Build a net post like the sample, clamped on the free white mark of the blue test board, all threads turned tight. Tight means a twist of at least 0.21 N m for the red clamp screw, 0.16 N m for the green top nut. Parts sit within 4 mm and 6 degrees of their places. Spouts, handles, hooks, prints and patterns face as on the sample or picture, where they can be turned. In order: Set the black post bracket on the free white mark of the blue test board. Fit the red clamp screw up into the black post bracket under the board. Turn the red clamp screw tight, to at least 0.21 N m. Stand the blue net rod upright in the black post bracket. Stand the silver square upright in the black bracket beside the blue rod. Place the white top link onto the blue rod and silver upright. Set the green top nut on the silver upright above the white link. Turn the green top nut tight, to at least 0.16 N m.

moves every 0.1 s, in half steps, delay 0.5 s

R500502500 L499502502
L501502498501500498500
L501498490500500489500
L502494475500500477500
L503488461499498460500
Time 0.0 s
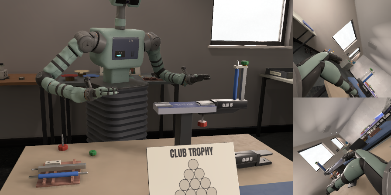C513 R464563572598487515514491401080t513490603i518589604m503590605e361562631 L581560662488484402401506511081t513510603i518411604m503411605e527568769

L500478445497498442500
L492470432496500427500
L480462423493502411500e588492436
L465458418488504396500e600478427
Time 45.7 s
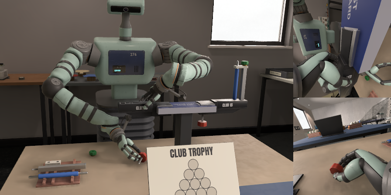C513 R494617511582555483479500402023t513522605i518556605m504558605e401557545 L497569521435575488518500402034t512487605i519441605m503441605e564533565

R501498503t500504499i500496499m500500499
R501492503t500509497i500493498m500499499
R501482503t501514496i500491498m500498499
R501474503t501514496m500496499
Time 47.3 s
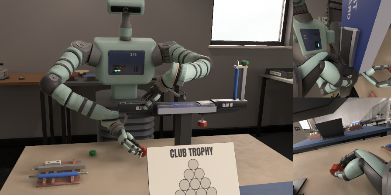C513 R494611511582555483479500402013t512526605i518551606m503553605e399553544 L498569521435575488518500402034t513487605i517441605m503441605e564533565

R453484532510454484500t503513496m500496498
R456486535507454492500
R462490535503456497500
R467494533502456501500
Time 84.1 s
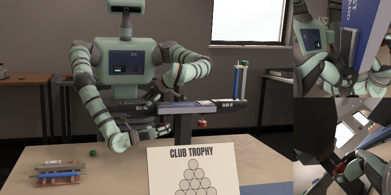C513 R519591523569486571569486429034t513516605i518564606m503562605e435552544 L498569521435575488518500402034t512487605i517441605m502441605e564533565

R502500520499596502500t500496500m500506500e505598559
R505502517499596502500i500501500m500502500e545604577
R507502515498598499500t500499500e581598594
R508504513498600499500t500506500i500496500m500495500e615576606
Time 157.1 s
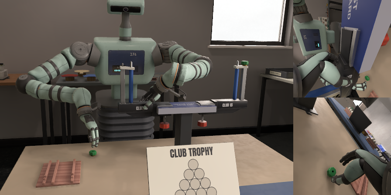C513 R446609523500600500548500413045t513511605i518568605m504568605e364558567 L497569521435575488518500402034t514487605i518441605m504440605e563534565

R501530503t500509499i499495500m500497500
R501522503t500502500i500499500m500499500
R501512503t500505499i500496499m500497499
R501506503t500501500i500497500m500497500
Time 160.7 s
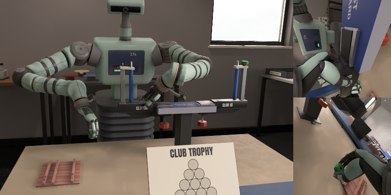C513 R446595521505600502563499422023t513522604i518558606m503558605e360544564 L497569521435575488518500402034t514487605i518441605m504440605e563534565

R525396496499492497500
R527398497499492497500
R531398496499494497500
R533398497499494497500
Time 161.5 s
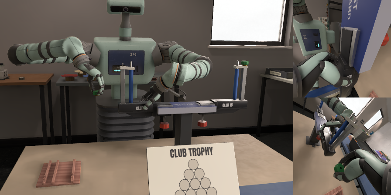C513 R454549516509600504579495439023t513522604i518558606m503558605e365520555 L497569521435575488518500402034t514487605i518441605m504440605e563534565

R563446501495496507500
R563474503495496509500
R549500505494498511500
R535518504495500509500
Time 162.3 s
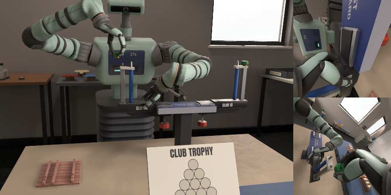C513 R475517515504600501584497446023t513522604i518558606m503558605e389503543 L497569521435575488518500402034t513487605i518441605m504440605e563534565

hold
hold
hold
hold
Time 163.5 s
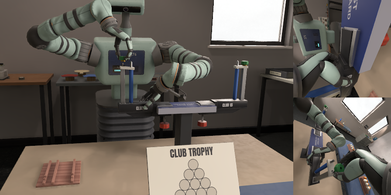C513 R478520515502600500584499446023t513522604i518558606m503558605e390504542 L497569521435575488518500402034t513487605i518441605m504440605e563534565

R501502504
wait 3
R501504504501500498500
R500506506
R498508506503500497500
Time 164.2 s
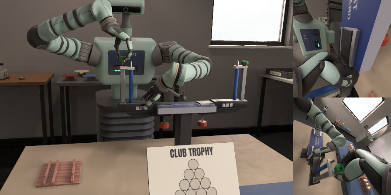C513 R478520515502600500584499446023t512522605i517558605m503558605e390504542 L497569521435575488518500402034t513487605i518441605m504440606e563534566

R498508506
R500510506501500498500
R502510505
R501514503
R501516503
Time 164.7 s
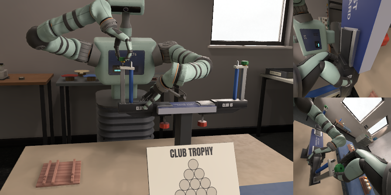C513 R478521516503600500584498446023t512522605i517558605m503558605e389505542 L497569521435575488518500402034t513487605i518441605m504440606e563534566

R501518503
R502518501t502510497m500498500
R502518501
hold
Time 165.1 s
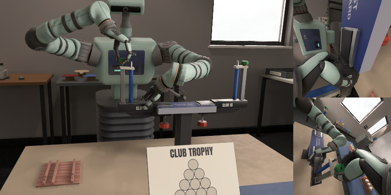C513 R477522516504600501584497446023t512522604i517557605m503557605e388506542 L497569521435575488518500402034t513487605i518441605m504440606e563534566

hold
hold
hold
hold
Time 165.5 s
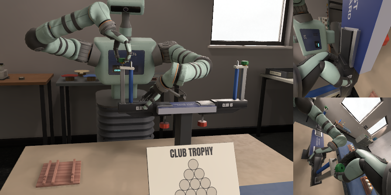C513 R477523516504600501584497446022t512523604i517558605m503558605e388507542 L497569521435575488518500402034t513487605i518441605m504440606e563534565

hold
hold
hold
hold
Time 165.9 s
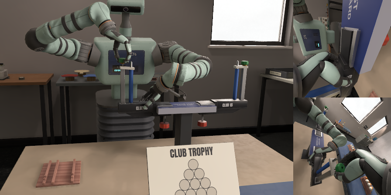C513 R477523516504600501584497446022t512523603i517558605m503558605e388507542 L497569521435575488518500402034t513487605i518441605m504440606e563534565

hold
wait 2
R502512501
R502506501
R501500503
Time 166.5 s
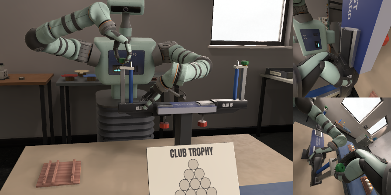C513 R477523516504600501584497446022t512523603i517558605m503558605e388507542 L497569521435575488518500402034t513487605i518441605m504440606e563534565

R501492503
R501490503
R501490504
R501494504
hold
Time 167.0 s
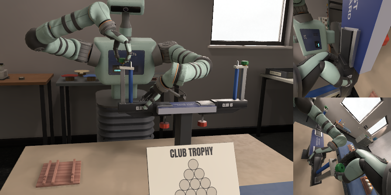C513 R477523516504600501584497446023t513523603i517558605m503558605e388506542 L497569521435575488518500402034t513487605i518441605m504440606e563534565

hold
R503500503
hold
hold
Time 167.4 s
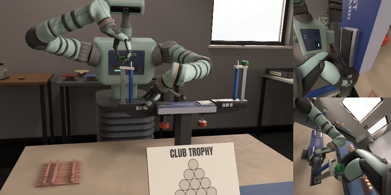C513 R477521516504600502584497446023t513522604i517558605m503558605e389505542 L497569521435575488518500402034t513487605i518441605m504440606e563534565

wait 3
Rt500510498i500493498
Lt503465489m501512496
R501502504
R501504504497500497500
R501508504493500495500
R500512506493500495500
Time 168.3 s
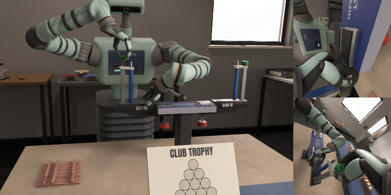C513 R477520516504600502584497446023t513522604i517558605m503558605e389505542 L497569521435575488518500402034t513487605i518441605m504440606e563534566

R502512507495500496500
R502510505497500497500
R501510503
R501512503
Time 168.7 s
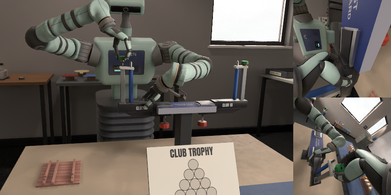C513 R477521516506600500584495446023t512522604i517558605m503558605e387506543 L497569521435575488518500402034t513487605i518441605m505441606e563534566

R503512503
R503510503
Rt502511498
R501504503
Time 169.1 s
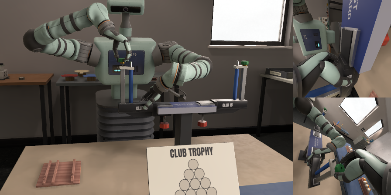C513 R477523516508600497584491446023t512522604i517558605m503558605e386508543 L497569521435575488518500402034t513487605i518441605m505441606e563534566

hold
hold
hold
R503504503500532500500
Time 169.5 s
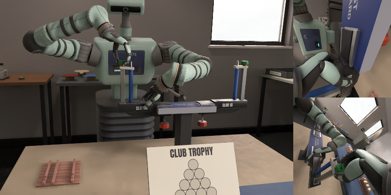C513 R477525516508600497584491446023t511522604i517558605m503558605e386509543 L497569521435575488518500402034t513487605i518441605m505441606e563534566

R503504503500566500500
R502504505500578500500
R503504503500580500500
R504504501498580499500
R504504501497580501500
R503504503499580502500 Lt504465489
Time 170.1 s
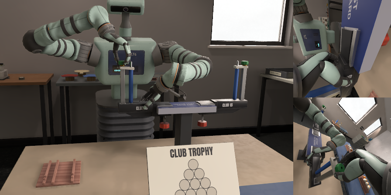C513 R477525516508600496574492433023t512523604i518558605m503558605e387504543 L497569521435575488518500402034t513488605i518441605m505441606e563534566

R503504503499580502500
R504504501497580501500
R504504501497580501500
R502504501499580502500
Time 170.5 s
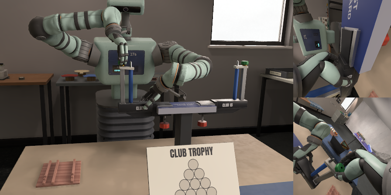C513 R477525516504600492523492403023t512523604i518558605m503558605e397490545 L497569521435575488518500402034t513488605i518441605m505441606e563534565

R501504503499576502500e595442555
R501502503498548499500
hold
Rt503510498m500496499
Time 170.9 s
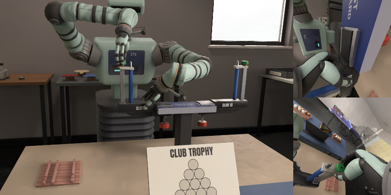C513 R477525516499600492464492407023t512523604i518558605m503558605e415474551 L497569521434575488518500402034t514488605i518441605m505441606e563534565

hold
hold
R501498498508500496500t502507498i500495499m500498499e501496504
R502496494514500490500t500502500i500498500m500499500e499494504
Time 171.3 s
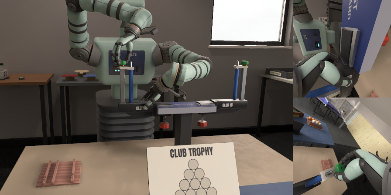C513 R478525516495600493428492431023t512523604i518558605m503558605e427467558 L497569521434574488518500402034t513488605i518441605m505441606e563534565

R503496497509500493500t499500500i500501500m500501500
R502498501503492497500t499499500i500501500m500502500
R501500504500458500500t500499500i500502500m500503500
R501500504500424500500t500498500i500502500m500503500
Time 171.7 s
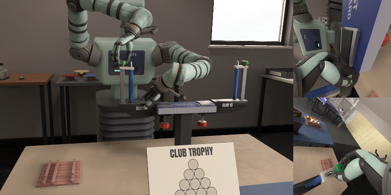C513 R477525516496600494428493431023t513523604i518558605m503558605e427466559 L497569521434575488518500402034t514488605i518441605m505441606e563534565

R499500504500410500500t500494500i500505500m500504500
R499500502500406500500i500503500e407568457
R501502503500406500500
R501502503501408498500m501501500
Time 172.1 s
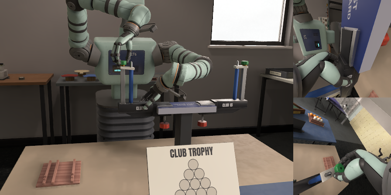C513 R478524515500600501433501426026t512521605i518560606m503560605e422467557 L497569521434575488518500402034t514488605i518441605m505441606e563534565

R501500503501408498500
R501502504500406500500t501504500i500496500m500497500
R501504504500406500500t500506500i500494500m500495500
R503502503501412498500i500494500m500495500
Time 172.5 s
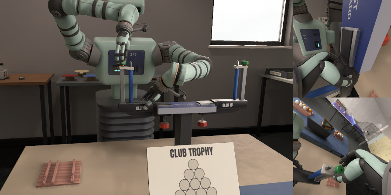C513 R478524515499600501496501400035t512516605i518564606m503564605e403479549 L497569521434575488518500402034t514488605i518441605m505441606e563534565

R504502501501446498500t500505500i500494500m500495500
Rt500499500i500494500m500495500
Rt500499500i500499500m500495500
R502502505500508500500m500494500
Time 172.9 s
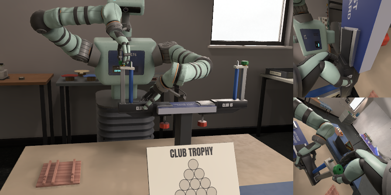C513 R478524515499600500562500421033t513517605i518562606m503563605e390494545 L497569521435575488518500402034t514488605i518441605m505441606e563534565

R502502505500540500500m500494500
R503502503502574501500t500507499i500494499m500499499
R503502503500590500500t501512497i500491498m500499498
R503500503499594502500t501513497
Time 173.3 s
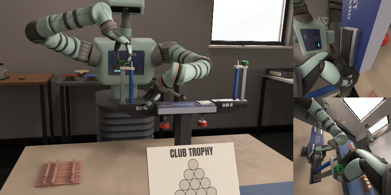C513 R478524515500600500584500445025t513518605i518557606m503556606e388499544 L497569521435575488518500402034t514488605i518441605m505441606e563534565

R503500503499596502500t502512497i499492498m500498499
R503500503500596500500t503512497i499491497m500497499
R502500505497594501500i499490497
R501500504499594502500
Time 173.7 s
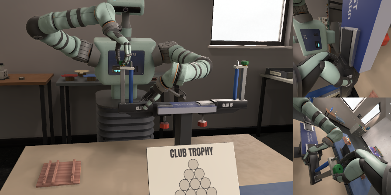C513 R478524515500600501557501418023t512519605i518555606m503553606e392490546 L497569521435575488518500402034t514488605i518441605m505441606e563534565

R501500503499596502500
R503500503499588502500t502509498i500493498m500498499
R503498503499554502500t501503500i500498500m500499500
Rt500499500i500501500m500501500
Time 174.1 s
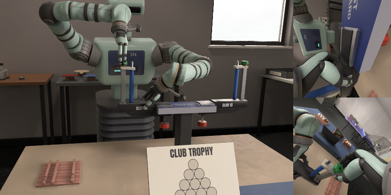C513 R478524515501600501489501401021t512520604i518555606m503553605e408474551 L497569521434575488518500402034t514488605i518441605m505441606e563534565

Rt500499500i500501500m500502500
R499500504498492499500t500499500i500502500m500502500
R501502504500458500500t500498500i500502500m500503500e455518476
R502502505500424500500t500495500i500507500m500507500
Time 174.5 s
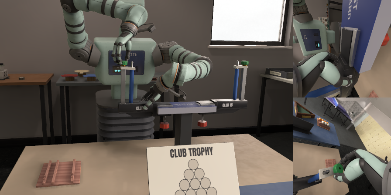C513 R478524515500600500430500428021t512520604i518555606m503553605e426466558 L497569521434575488518500402034t514488605i518441605m505441606e563534565

R499502502501410498500t501495500m500508500
R499502502500406500500t501498500
R501500503500406500500
R501500504500406500500
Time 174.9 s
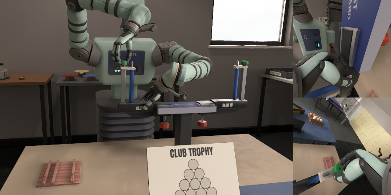C513 R478524515500600500433500426026t512518604i518558606m503555605e422467557 L497569521434575488518500402034t514488605i518441605m505441606e563534565

R501502504500406500500
R501502503501406498500t500504500i500495499m500498500
R501502503503406499500t500506500i500493499m500496500
R503502503500412500500m500496500
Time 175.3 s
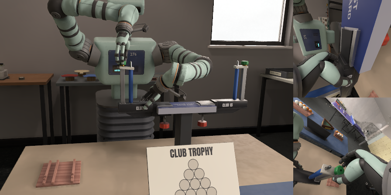C513 R478524515499600500495500400037t512514604i518564606m503563605e403479549 L497569521435575488518500402034t514488605i518441605m505441606e563534566

R503502503501446498500t500505500i500496500m500496500
Rt500501500i500496500m500496500 Lt504465489m499512495
Rt500499500i500501500m500496500
R503502503499508502500m500496500
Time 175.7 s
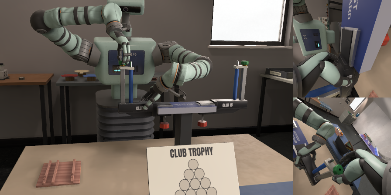C513 R478524515499600500562500422033t512516604i518561605m503562605e390494545 L497569521435575488518500402034t514488605i518441605m505441606e563534566

R503502503499542502500m500496500
R502502505500576500500m500495500
R502500505500590500500m500495500
R503500503500594500500m500495500
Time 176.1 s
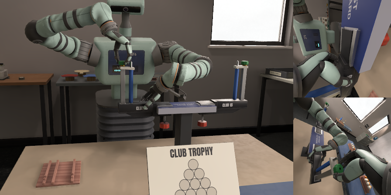C513 R478524515500600500584500446025t513519605i518557605m503557605e388499544 L497569521435575488518500402034t514488605i518441605m504441605e563534566

R503500503500596500500t501505500i499499500m501500500
R503500503499596502500t501510498i499496499m501500499
R503500503499594502500t502514497i499493498m500498498
R503500503497594501500m500495498
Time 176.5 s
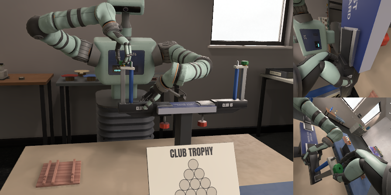C513 R478524515500600500557501418025t512518605i518559605m503553605e392489546 L497569521435575488518500402034t514488605i518441605m504441605e563534566

R501500503497594501500i500493499m500494498
R501500503499588502500e593470531
R503498503500554500500t501511497
R501500503500518500500
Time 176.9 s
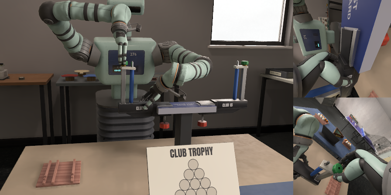C513 R478524515500600501489501401022t512520604i517558605m504553605e409474551 L497569521435575488518500402034t514488605i518441605m504441605e563534565

Rt501510498i500495499m500496499
Rt500508499i500496499m500497499
Rt500506499i500497499
Rt500502500i500499500m500499500
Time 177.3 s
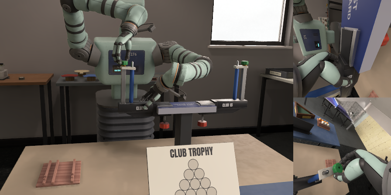C513 R478524515500600500430500428021t513521604i518557605m503552605e426467558 L498569521434575488518500402034t514488605i518442605m504441605e563534565

Rt500500499i500501500m500501500
R501500504t500499500i500501500
R501500504500492500500t500499500i500502500m500502500
R501500503500460500500t500498500i500503500m500503500
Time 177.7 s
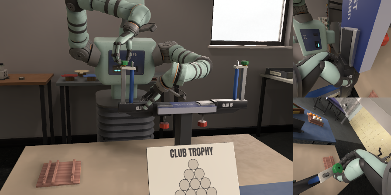C513 R478524515500600500428500430023t512519605i518557605m503552606e426467558 L497569521434575488518500402034t514488605i518442605m503441605e563534565

R501502503500424500500t500495500i500506500m500507500
R501502504500408500500i500504500m500510500
R501500504500406500500t500498500
R501500504500406500500i500501500
R501502503500406500500
R501502503501408498500
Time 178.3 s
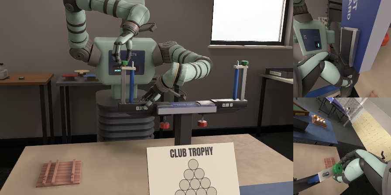C513 R478524515500600501445501417027t512517604i518560605m503555606e417470554 L498569521434575488518500402034t513488605i518442605m503441605e563534565

R501502504501406498500t500504500i500497500m500496500
R501502504500406500500t500506500i500495500m500494500e460576482
R501502503500414500500i500495500
R504504501501446498500t500505500i500495500m500494500
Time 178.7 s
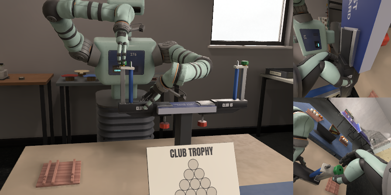C513 R478524515499600500513500401037t512514604i518564605m503564606e399483548 L497569521435575488518500402034t514488605i518442605m504441605e563534566

R503502503t500504500i500495500m500494500
Rt500499500i500497500m500494500
R502502505502508501500t500503499m501499499
R503502503502542501500t501509498i500497499m501499499
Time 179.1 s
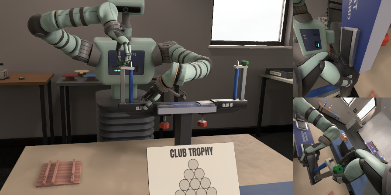C513 R478524515499600499574500433029t512518604i518560605m503560606e389498544 L497569521435575488518500402034t514488605i518442605m504441605e563534566

R503502503499576502500t501514497i500494498m500498498 Lt503465489
R502500505499590502500t501514497
R502500505500594500500i499492498m500495498
R503500503498594499500t502512497
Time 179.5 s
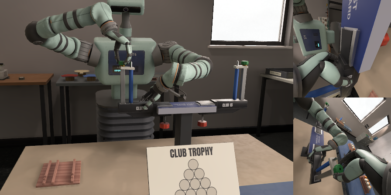C513 R478524515500600500583500445024t512519605i518557606m503555606e388500544 L497569521435575488518500402034t514488605i518442605m504441605e563534565

R503500503497594501500
R503500503499594502500
R501500503500594500500
R501500503499596502500
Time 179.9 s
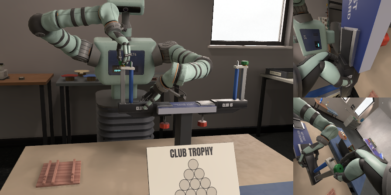C513 R478524515500600501541501409022t512521604i518557605m503556605e396486547 L497569521435575488518500402034t513488605i518442605m504441605e563534565

R501500503499588502500t501509498i500494499m500497499
R502498505497554501500t500503500i500498500m500499500
Rt500499500i500501500m500501500
R499500504500502500500t500499500i500501500m500501500
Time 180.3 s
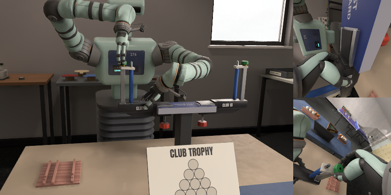C513 R478524515500600501472501404022t512521604i518557605m503556605e413472553 L497569521435575488518500402034t513488605i518442605m504441605e563534565

R499502502500492500500t500499500i500502500m500502500
R501502503500458500500t500498500i500502500m500502500
R501502504500424500500t500495500i500505500m500506500e424536463
R501500504500410500500t501495500m500506500
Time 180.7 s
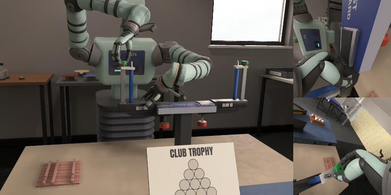C513 R478524515500600500428500430023t512520605i518557606m503556605e426466558 L498569521434575488518500402034t513488605i518442605m503441605e563534565

R499500504500406500500t501497500
R501502504500406500500
R501502503501406498500
R501502503501406498500
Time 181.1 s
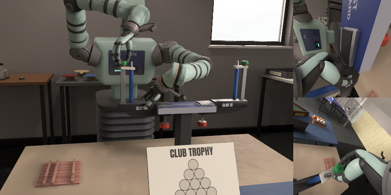C513 R478524515500600500445500417028t512519605i518560606m503559605e417470554 L498569521434575488518500402034t513488605i518442605m503441605e563534565

R501502503500406500500t500504500i500496500m500497500
R501502503500406500500t500506500i500494500m500494500
R501502503502412501500t500506500i500494500
R501502503503446499500t500505500i500494500m500494500
